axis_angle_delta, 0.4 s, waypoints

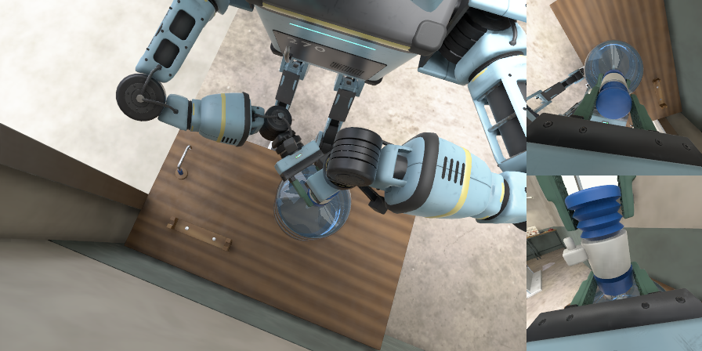R 407 98 322, 60 79 -13, 79 -61 2, 58. L 408 99 412, 1 1 -100, 79 -61 0, 53. Base. Camera 578 15 1053, -22 -8 -97, -34 94 0

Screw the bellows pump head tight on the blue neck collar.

right position: 0.0 0.0 -0.2; rotation: 0.96 0.22 0.19 0.3; gripper: 4.8
left position: -0.1 -0.1 -0.1; rotation: 0.01 0.02 -1.00 47.3; gripper: 4.9
base: -0.1 0.0 0.0
